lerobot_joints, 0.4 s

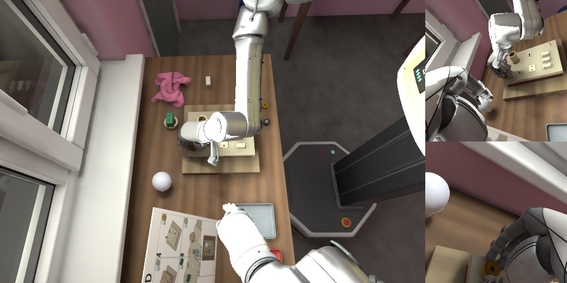R joints 75 25 -102 93 39 -77 123, 662 -6 84, -1 1 -100, 93 -37 -1, 16, tips 16 35 134, 26 68 135, 6 66 134, -11 46 60. L joints 117 82 -136 130 104 -15 -10, 532 269 288, 0 0 -100, -50 86 0, 74, tips 9 10 133, 16 -112 134, 6 -47 80, -11 -43 71. Torso joints 800. Base. Camera 578 290 871, 2 -37 -93, -100 0 -3
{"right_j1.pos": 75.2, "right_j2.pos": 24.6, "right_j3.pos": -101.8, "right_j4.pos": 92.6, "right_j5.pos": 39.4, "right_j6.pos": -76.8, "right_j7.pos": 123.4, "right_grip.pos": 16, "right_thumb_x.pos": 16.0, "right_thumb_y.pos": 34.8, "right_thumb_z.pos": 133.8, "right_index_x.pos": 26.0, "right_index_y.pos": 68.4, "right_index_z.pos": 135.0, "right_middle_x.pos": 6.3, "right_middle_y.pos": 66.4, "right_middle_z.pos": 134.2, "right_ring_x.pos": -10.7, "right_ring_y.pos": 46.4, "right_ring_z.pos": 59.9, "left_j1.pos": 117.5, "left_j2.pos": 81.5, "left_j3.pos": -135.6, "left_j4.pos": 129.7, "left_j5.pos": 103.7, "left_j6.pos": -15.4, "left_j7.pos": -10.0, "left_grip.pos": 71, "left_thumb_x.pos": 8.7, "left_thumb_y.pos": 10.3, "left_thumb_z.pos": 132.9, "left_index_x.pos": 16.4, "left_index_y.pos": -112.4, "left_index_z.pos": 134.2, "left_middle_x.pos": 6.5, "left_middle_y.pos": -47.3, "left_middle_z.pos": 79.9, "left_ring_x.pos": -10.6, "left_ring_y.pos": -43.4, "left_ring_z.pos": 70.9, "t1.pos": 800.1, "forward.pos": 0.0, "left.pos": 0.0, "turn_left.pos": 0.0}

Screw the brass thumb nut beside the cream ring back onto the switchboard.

{"right_j1.pos": 73.5, "right_j2.pos": 15.0, "right_j3.pos": -93.8, "right_j4.pos": 79.9, "right_j5.pos": 52.2, "right_j6.pos": -96.0, "right_j7.pos": 142.1, "right_grip.pos": 3, "right_thumb_x.pos": 16.0, "right_thumb_y.pos": 35.8, "right_thumb_z.pos": 133.3, "right_index_x.pos": 26.0, "right_index_y.pos": 68.6, "right_index_z.pos": 134.9, "right_middle_x.pos": 6.7, "right_middle_y.pos": 66.0, "right_middle_z.pos": 134.2, "right_ring_x.pos": -10.6, "right_ring_y.pos": 45.6, "right_ring_z.pos": 60.6, "left_j1.pos": 117.7, "left_j2.pos": 81.5, "left_j3.pos": -135.5, "left_j4.pos": 129.8, "left_j5.pos": 103.7, "left_j6.pos": -15.5, "left_j7.pos": -9.9, "left_grip.pos": 71, "left_thumb_x.pos": 8.8, "left_thumb_y.pos": 9.8, "left_thumb_z.pos": 133.3, "left_index_x.pos": 16.1, "left_index_y.pos": -112.4, "left_index_z.pos": 134.2, "left_middle_x.pos": 6.3, "left_middle_y.pos": -46.8, "left_middle_z.pos": 79.9, "left_ring_x.pos": -10.6, "left_ring_y.pos": -43.8, "left_ring_z.pos": 70.6, "t1.pos": 798.8, "forward.pos": 0.0, "left.pos": -0.1, "turn_left.pos": 0.0}
